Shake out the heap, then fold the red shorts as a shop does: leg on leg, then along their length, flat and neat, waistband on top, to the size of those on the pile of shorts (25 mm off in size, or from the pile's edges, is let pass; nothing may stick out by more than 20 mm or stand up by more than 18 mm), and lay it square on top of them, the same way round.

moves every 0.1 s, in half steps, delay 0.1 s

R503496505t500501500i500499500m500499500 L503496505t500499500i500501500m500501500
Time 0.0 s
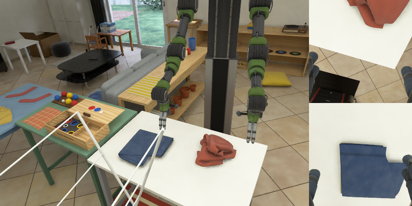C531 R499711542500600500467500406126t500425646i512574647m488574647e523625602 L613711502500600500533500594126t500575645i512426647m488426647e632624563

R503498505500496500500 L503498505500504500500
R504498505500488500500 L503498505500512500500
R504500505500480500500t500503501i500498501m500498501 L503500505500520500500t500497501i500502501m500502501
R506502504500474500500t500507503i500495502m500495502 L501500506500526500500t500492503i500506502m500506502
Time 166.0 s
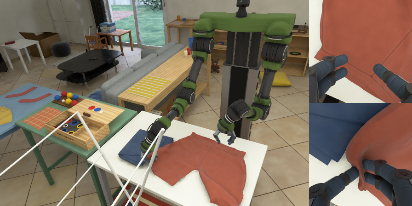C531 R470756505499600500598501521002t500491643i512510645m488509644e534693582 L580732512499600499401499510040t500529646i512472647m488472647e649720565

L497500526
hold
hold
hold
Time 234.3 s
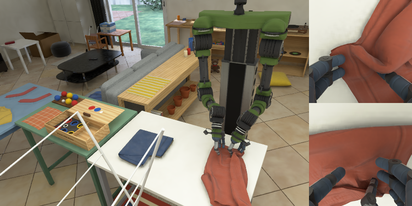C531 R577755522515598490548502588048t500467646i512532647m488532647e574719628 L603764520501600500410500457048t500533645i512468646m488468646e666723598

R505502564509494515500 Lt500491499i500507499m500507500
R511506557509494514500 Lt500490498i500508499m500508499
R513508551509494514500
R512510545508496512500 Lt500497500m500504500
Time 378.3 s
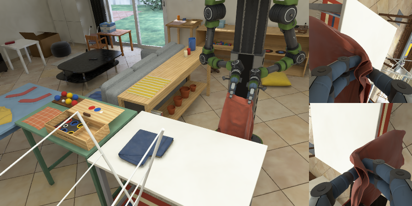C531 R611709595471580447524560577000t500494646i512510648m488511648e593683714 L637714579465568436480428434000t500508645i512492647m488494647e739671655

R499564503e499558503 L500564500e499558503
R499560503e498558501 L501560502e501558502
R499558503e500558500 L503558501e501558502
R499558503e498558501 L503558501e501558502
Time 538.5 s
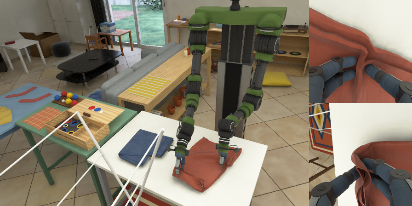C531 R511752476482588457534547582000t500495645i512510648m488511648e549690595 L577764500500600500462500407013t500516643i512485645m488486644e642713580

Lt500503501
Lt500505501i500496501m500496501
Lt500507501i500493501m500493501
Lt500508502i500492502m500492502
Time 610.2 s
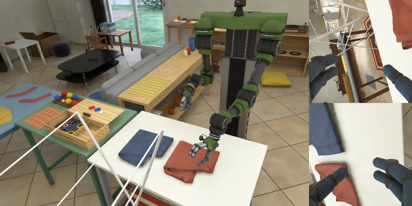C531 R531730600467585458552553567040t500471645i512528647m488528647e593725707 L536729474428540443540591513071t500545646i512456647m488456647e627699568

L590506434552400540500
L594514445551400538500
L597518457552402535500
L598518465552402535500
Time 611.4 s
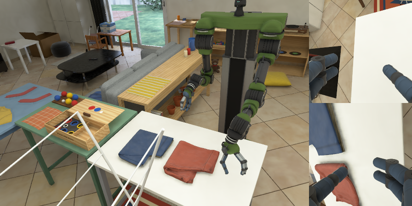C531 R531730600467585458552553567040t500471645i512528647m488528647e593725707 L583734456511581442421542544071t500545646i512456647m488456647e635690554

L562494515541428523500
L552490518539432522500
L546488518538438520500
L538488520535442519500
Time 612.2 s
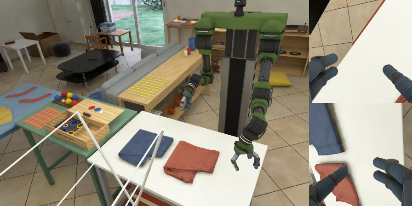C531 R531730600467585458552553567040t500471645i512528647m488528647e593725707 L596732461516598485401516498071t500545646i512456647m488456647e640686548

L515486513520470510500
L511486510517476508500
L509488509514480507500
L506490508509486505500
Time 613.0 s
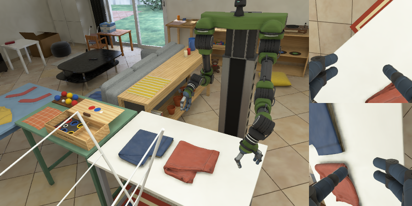C531 R531730600467585458552553567040t500471645i512528647m488528647e593725707 L599729464510599502403510478071t500545646i512456647m488456647e643684546

R502498499
R508498489501502497500
R517498475505504496500t500499500i500501500m500501500
R525498460506506493500
R531498448507508492500t500498500i500502500m500502500
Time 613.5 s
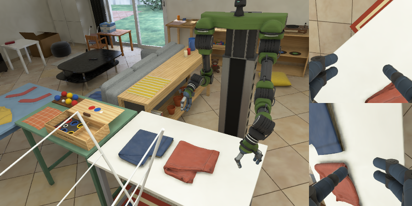C531 R533730598468586460554552567040t500471645i512528647m488528647e590726704 L599729464510599502403510478071t500545646i512456647m488456647e643684546

R537498437508510489500
R542498430509512487500t500498500i500502500m500502500
R547498421509514487500m500502500
R551496416510514484500t500497500i500502500m500503500
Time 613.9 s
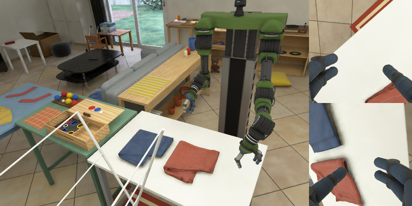C531 R538730588471589465560546566044t500469645i512530647m488530647e583730691 L599729464510599502403510478071t500545646i512456647m488456647e643684546

R555496410510514484500t500498500i500502500m500502500
R557496405512514483500t500497500i500503500m500502500
R559496400512516483500m500502500
R562496396514516482500t500498500i500503500m500503500
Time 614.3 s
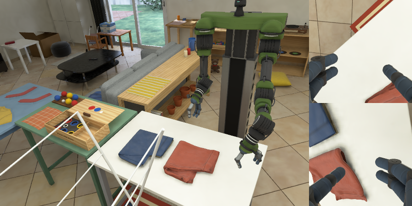C531 R546730574476593473568536563049t500466645i512532647m488532647e579730671 L599729464510599502403510478071t500545646i512456647m488456647e643684546

R564496395514516482500i500502500m500502500
R565496393514516482500t500498500i500502500m500503500
R565496393513516481500t500498500m500502500
R563496393513516481500t500497500i500503500m500503500
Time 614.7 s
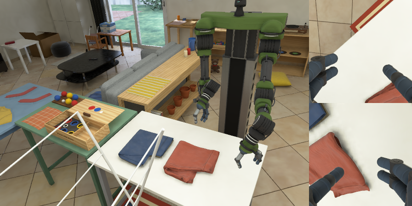C531 R555730560481596481576527560053t500465645i512534647m488534647e580727654 L599730464510599502403510478071t500545646i512456647m488456647e643684546

R563496393513516481500i500502500m500502500
R562496396514516482500t500497500i500503500m500502500
R560496397514516482500t500498500
R560496401512516483500t500498500i500503500m500503500
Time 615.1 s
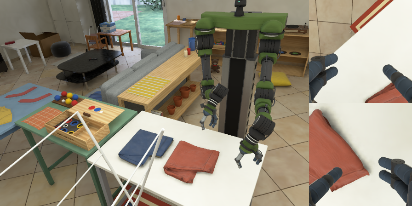C531 R566730541491599491584513553059t500461645i512537647m488537647e583716630 L599730463510599502403510478071t500545646i512456647m488456647e643684546

R555496406512516483500i500502500m500502500
R554496408510514484500t500498500i500502500m500503500
R551496415510514484500t500498500i500502500
R547496421508512485500t500497500i500503500m500503500
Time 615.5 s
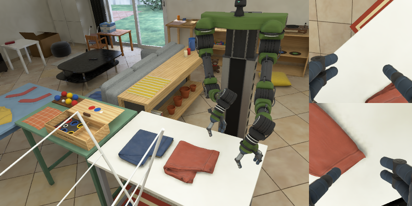C531 R575730526499600498588502547063t500460645i512539647m488540647e585704614 L599730463510599502403510478071t500545646i512456647m488456647e643684546

R541496428507512486500i500502500m500502500
R538496434507510488500t500497500i500503500m500502500
R533496443507510490500t500498500i500502500m500502500
R529496453505508491500
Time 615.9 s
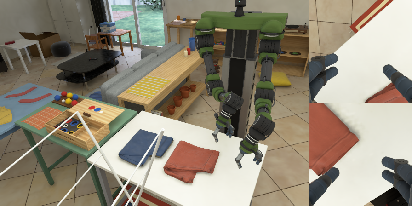C531 R581730514506600503591493541068t500457645i512542647m488542647e587690603 L599730463510599502403510478071t500545646i512456647m488456647e643684546

R520498471
hold
hold
hold
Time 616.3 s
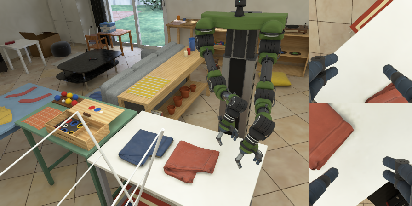C531 R584730509509599504592490538070t500456645i512543647m488543647e588684599 L599730463510599502403510478071t500545646i512456647m488456647e643684546

hold
R499498503
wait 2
B500503494
B501508484
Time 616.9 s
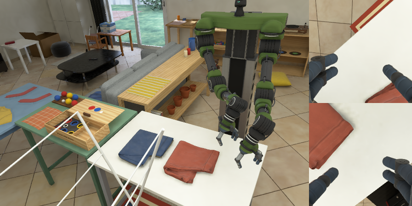C531 R584729509509599504592490538070t500456645i512543647m488543647e588684599 L598729464510599502403510479071t500545646i512456647m488456647e643684546

B501515472
B502521461
B503526451
B504530442
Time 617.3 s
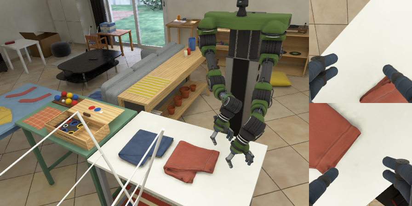C531 R575729510510599503595490530070t500456645i512543647m488543647e587684599 L586729464510599501401510487071t500545646i512456647m488456647e638684542

B504534434
B505538427
B505540422
B505541419
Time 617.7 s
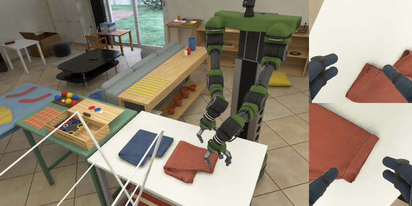C531 R554729516510599501599490508070t500456645i512543647m488543647e586684601 L554729469510599499401510510071t500545646i512456647m488456647e621684533

B506542419
B506542420
B506540422
B505538425
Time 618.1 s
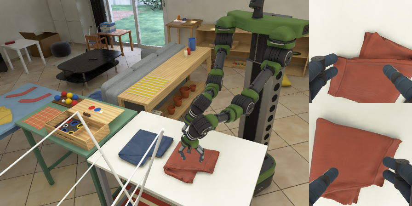C531 R537729526510599499599490487070t500456645i512543647m488543647e585684602 L527730480510599497405510530071t500545646i512456647m488456647e608684530

B505535431
B504531439
B503526448
B502522458
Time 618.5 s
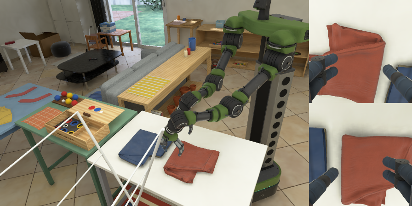C531 R521730540510599497594490467070t500456645i512543647m488543647e584684605 L501730497509599495414510549071t500545646i512456647m488456647e589684529

B501516468
B501510480
hold
hold
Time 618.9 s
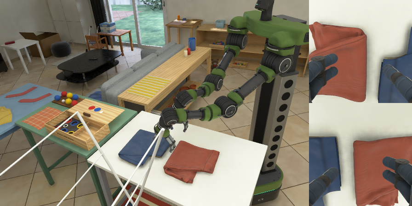C531 R517729545509599496591490461070t500456645i512543647m488543647e584684606 L494730504509599494417510555071t500545646i512456647m488456647e584684529

hold
R504502503 L504502503 B500500499
R503514501e496510497 L503516501e496510497
R503534501e496530497 L503534501e496528497
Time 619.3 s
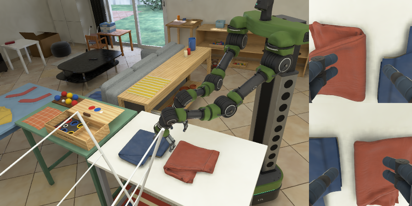C531 R517730546509599496591490461070t500456645i512543647m488543647e584684606 L494730504509599494417510555071t500545646i512456647m488456647e584684529

R501554502e497546499 L503552501e497546499
R502566504e497554499 L501564502e497552499
R502564504e497554499 L502564504e497554499
R502560504e497554499 L504560503e497552499
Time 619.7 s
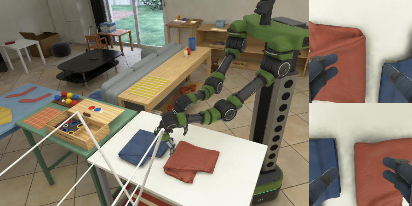C531 R517738545509599496591490460070t500456645i512543647m488543647e584690606 L494738504509599495417510555071t500545646i512456647m488456647e584690529

R502548504e496550497 L504548503e496550500
R502532504e496538497 L504530503e495538498
hold
hold
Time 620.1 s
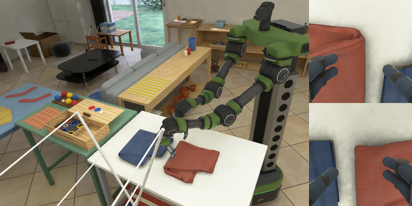C531 R517746545509599496591490461070t500456645i512543647m488543647e584700606 L494746504509599494417510555071t500545646i512456647m488456647e584700529

hold
hold
R503504501t500502500i500498500m500498500 L503504501t500498500i500503500m500502500
R504510500t500505500i500496500m500496500 L504510500t500496500m500503500
R506516499t500503500i500497500m500497500 L506518499t500485498i500511499m500511499
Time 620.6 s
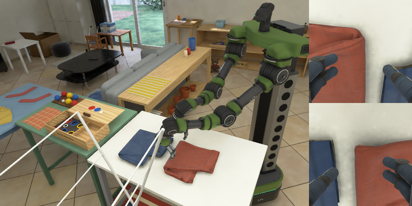C531 R517746546509599496591490460069t500456645i512543647m488543647e584701606 L494746504509599494417510555071t500544646i512457647m488456647e584701529

R506522499t500508499i500494499m500494499 L506522499t500495500i500505500m500505500
R506526499t500517497i500487498m500487498 L508526498t500493500i500506500m500506500
R506528499500498500500t500502500i500498500m500498500 L508528498500498500500t500501500i500500501m500501500
R508530498t500497501i500500501m500500501 L510530498t500501500i500501500
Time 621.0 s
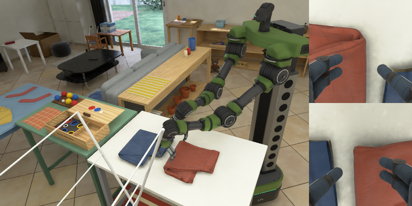C531 R517749545509599496591490460052t500466644i512535646m488535646e584701606 L495749504509599495417510555055t500535645i512464646m488464647e585702529

R507532497t500495502i500501501m500501501 L510530498t500500501m500501500
R507530497 L511530499i500502500
R506528499t500503500i500497500m500497500 L508528498t500498500i500503500m500503500
R506522499t500507498i500495499m500495499 L506522499t500493498i500505499m500505499
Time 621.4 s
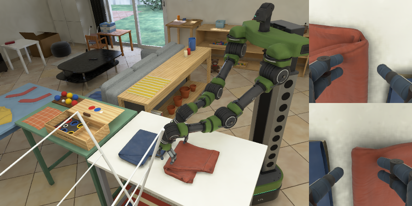C531 R518754544510599496592490461053t500464646i512534647m488534647e585701606 L496754503509599495417510554053t500535646i512465646m488465647e586703529

R504518500t500502500i500498500m500498500 L506518499498498501500t500499500i500502500m500502500
R504512500
hold
Ri500501500
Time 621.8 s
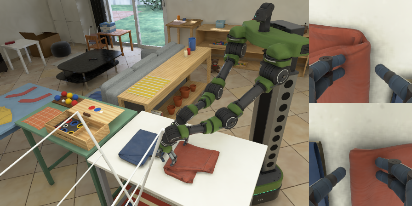C531 R519758544510599496592490461047t500467646i512531646m488532646e585702606 L497758502509599494416510553048t500533646i512468646m488468646e587705529

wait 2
R502498504
hold
R503498505
hold
L504496503
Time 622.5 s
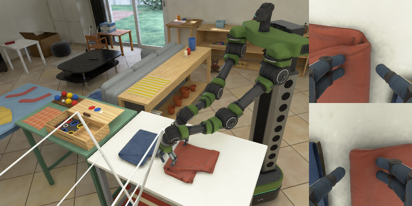C531 R519758544510599496592490461048t500467646i512532646m488532647e585702606 L497758502509599494416510553049t500533646i512468646m488468647e587705529

hold
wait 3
R502502504 L502502504
R502506504 L502506504
R502510504 L502512504
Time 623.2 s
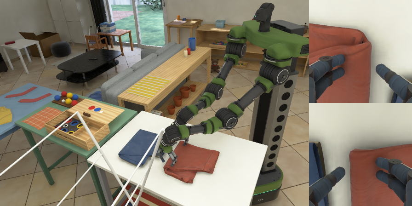C531 R519758544510599496592490461048t500467646i512532646m488532647e585702606 L497758502509599494416510553049t500533646i512468646m488468646e587705529

R502512504498498501500 L503512501500502500500
R502512504 L503514501
R504514503 L503512501
R504514503 L504514503
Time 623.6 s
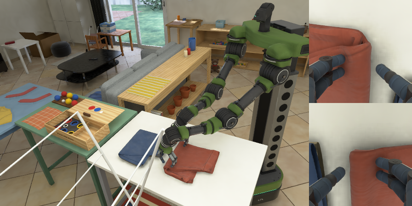C531 R519760544509599496592490462048t500467646i512532646m488532647e586703606 L497760502509599494416510554049t500533646i512468646m488468647e587705529

R503514501 L502514504
R501512502 L501514502
R501510502 L501510502
hold
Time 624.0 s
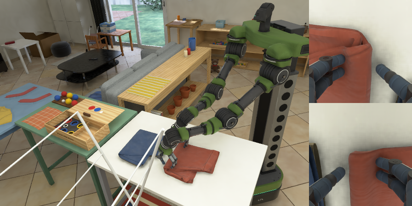C531 R519763544509599496592490462048t500467646i512532646m488532647e586702606 L497763502509599494417511554049t500533646i512468646m488468646e587705529

R502504504499500498500 L504502503
hold
hold
Rm500501500
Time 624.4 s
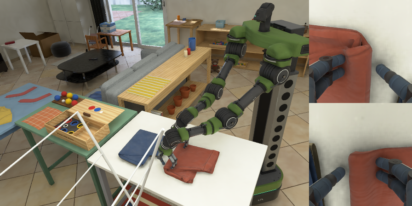C531 R519763544510599495592489462048t500467646i512532646m488532646e585702606 L497763502509599494417511554048t500533646i512468646m488468646e587705529

hold
Ri500500501
R504502503 L503502501
hold
R504504503 L503502501
Li500500501m500500501
R501504502 L503502501
R501504502m500501501 L503504501
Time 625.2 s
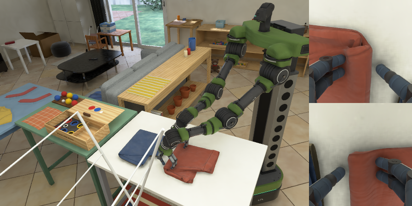C531 R519764544510599495592489462048t500467646i512532647m488532646e585702606 L497764502509599494417511554048t500533646i512468646m488468646e587704529

R501506502
R504506503t500502499i500498499m500499500 Lt500497500i500502500m500502500
R505506502t500506499i500495499m500496500 Lt500498500i500501500
Rt500512497i500490498m500491498 L504504500t500498499i500502499
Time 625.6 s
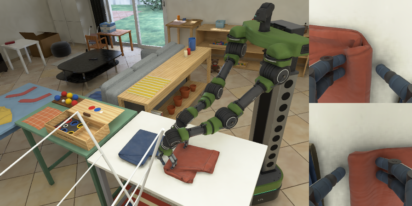C531 R519764544510599495592489462046t500468645i512531647m488531646e585702606 L497764502509599494417511554046t500532646i512469647m488469647e587704529

R507504501t500519494i500484496m500485496 L506504499t500492498i500507499m500507499
R505504502501500502500t500518494i500483496m500485496 Lt500498500i500501500m500501500
R505504502t500515495i500485496m500486497 L506502499t500490498i500507499m500507499
R505504502t500507499i500491499m500491499 L506502499t500480493i500516496m500516496
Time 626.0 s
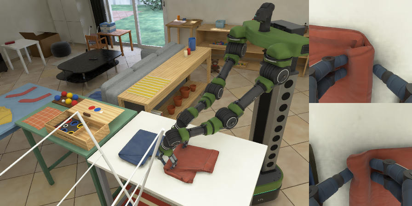C531 R520764543510599495592489462015t500486640i512518644m488519643e586702606 L498764502509599494417511554038t500527645i512472646m488472646e587705529

R505504502t500500502i500496500m500496501 L506504499t500471488i500524493m500524493
R505506502t500498503i500497501 L506504499i500521493m500521493
R507506501t500496503i500501501m500500501 Lt500489497i500513497m500513497
Rt500494503i500503502m500503502 L504502500t500494499i500510498m500510498
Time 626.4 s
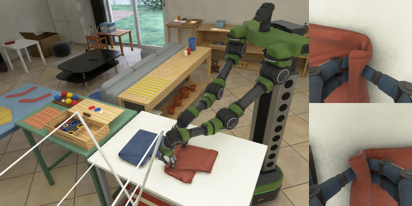C531 R520764543510599495592489462015t500485643i512516645m488517644e586703606 L498764501509599494417511554005t500508638i512485643m488486643e588706529

R507506501t500493502i500505502m500505502 L504502500t500501502i500504500m500503500
R509506500t500496501i500503502m500503502 L506504499t500514506i500493503m500493503
Rt500498501i500503502m500503502 L506504499t500516507i500492504m500492504
R510506502t500502500i500500501m500502502 L508504498t500505503i500497502m500496502
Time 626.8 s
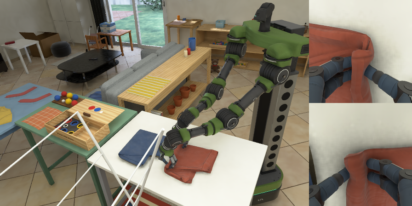C531 R520764543510599495592489462022t500479645i512518645m488517645e586703606 L498764501509599494417511554010t500513642i512486644m488486644e588706529

R510506502t500514495i500492498m500493499 L508504498t500492498i500503500m500502500
R512506501t500525489i500484494m500485495 L508504498t500481493i500510497m500509497
Rt500528485i500480491m500481492 L508504498t500476489i500515494m500515495
R509506500t500522488i500482492 L506504499t500478489i500517493m500516494
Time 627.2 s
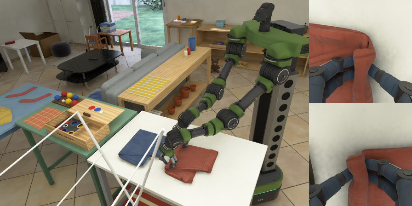C531 R521764543510599495592489462009t500487642i512513644m488514644e587703606 L499764501509599494417511554009t500513643i512487645m488487644e589707529

Rt500518491m500482492 L506504499t500482491i500515494
R507506501i500482493m500482493 L506504499t500479489i500517493m500517493
R510506502 L508506498t500479488i500518493
Lt500478488m500517493
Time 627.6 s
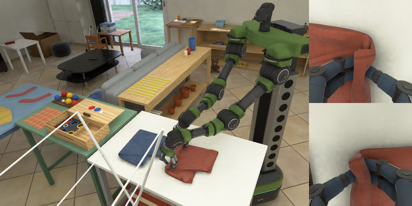C531 R522764542510599495592489462004t500491640i512512644m488513644e587703606 L500764500509599494417511554005t500510642i512488644m488488644e589707529

R510506502 L508504498
R507506501m500482492 Li500518492m500518492
R507506501
hold
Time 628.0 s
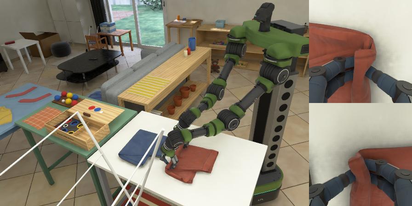C531 R523763542510599495592489462004t500491640i512511644m488513644e588704606 L500764500509599494417510554005t500510642i512489644m488489644e590708529

hold
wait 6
R504500503 L504500500
R504494503 L504494500
R504488503 L503486501
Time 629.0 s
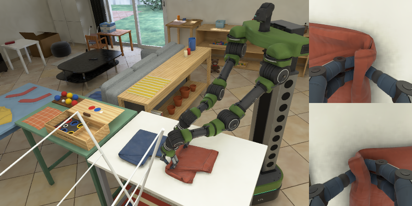C531 R523763542510599495592489462004t500491640i512511644m488513644e588704606 L501764500509599494417511554005t500510642i512489644m488489644e590708529

R502480504i500482492 L501478502
R501472506 L499470503
R499466507 L499462503
R499462507 L497460504
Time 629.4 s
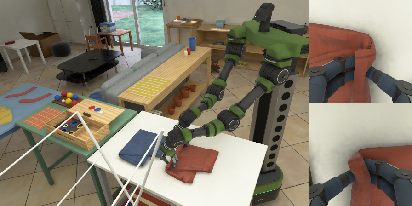C531 R523761542510599496592489462004t500491641i512511645m488513644e588705606 L501761500509599494416511554005t500510642i512489644m488489644e590708529

R496462506 L495458504
R494460507 L494458505
R493460508 L494458505
R491460509 L493460508
